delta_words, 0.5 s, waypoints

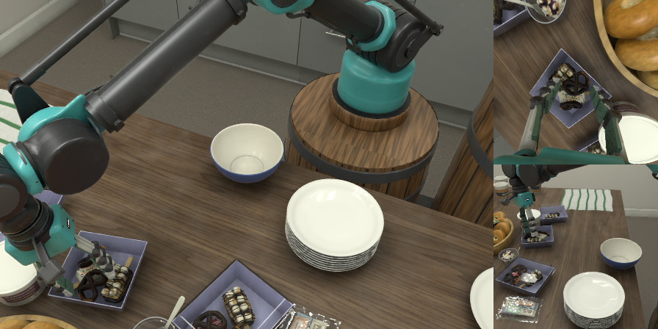R -264 708 404, 23 97 5, -92 24 -31, 61. Camera 759, 0 73 68, 100 0 0

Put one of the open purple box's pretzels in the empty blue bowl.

R right 2 down 10 cw 1 close 10
